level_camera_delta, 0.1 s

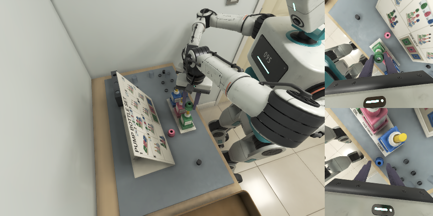R 133 689 642, 0 100 0, -88 0 47, 58. L 115 563 426, 0 100 0, -97 0 23, 37. Base. Camera 754, -1 81 59, 100 1 0

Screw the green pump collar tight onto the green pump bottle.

R500500500 L501506500500500500492 B500500500
